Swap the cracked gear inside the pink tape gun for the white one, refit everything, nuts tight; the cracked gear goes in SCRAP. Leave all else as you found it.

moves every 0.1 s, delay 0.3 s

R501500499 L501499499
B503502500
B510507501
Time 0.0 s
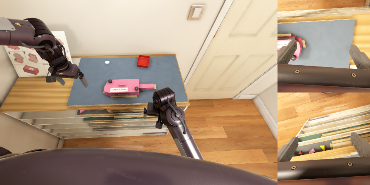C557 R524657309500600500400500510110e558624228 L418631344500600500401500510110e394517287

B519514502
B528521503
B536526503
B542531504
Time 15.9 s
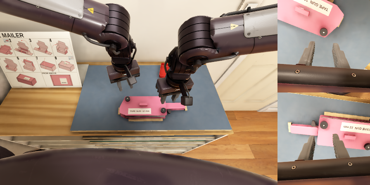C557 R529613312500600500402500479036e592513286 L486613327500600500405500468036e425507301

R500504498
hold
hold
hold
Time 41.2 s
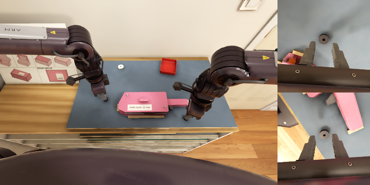C557 R551625305500600501543499590034e614530276 L457628328501600500476500597033e397530297

R449497516500534501500e453496530
R450499516500534501500e451495525
R451500516501533500500e453500522
R458501513501529500500
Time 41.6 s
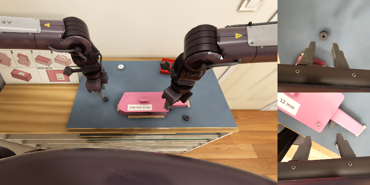C557 R529617312500600500585500552052e592522291 L458624328501600500499500600033e397526295

R469502509500522501500
R483502505500513501500
R495501501
hold
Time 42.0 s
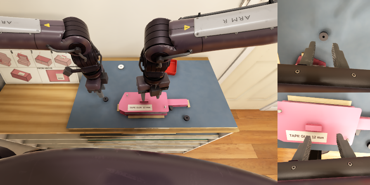C557 R511617318501600500599499512052e577522298 L458624328501600500499500600033e397526295

hold
hold
R501499499
hold
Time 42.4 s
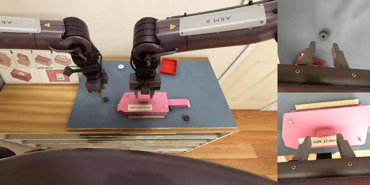C557 R506618320500600500600500501052e573524300 L458624328501600500499500600033e397526295

R502499499
hold
R502500499
hold
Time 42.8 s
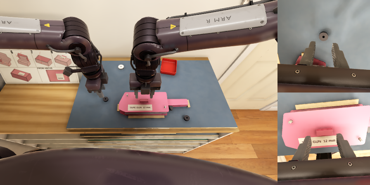C557 R506618320500600500600500501052e573524300 L458624328501600500499500600033e397526295

hold
R501511499
R501522499
R501524499
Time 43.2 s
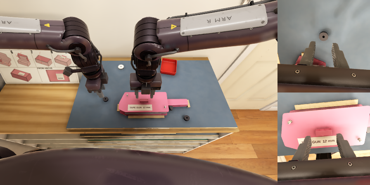C557 R506618320500600500600500501052e573524300 L458624328501600500499500600033e397526295

R501519499 L501499499
R501510499
hold
R501500499
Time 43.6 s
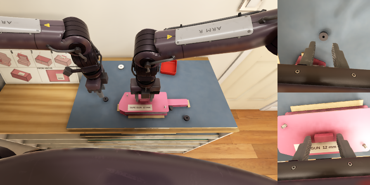C557 R506627320500600500600500501052e572528301 L458624328501600500499500600033e397526295

R501500499501500500460
R501499499500500500460
R501499498500500500460
hold
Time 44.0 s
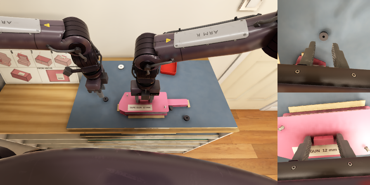C557 R506629320500600500600500501052e572530302 L458624328501600500499500600033e397526295

R501499499
R501499499500500500460
R501499499500500500490
R500499499500500500490
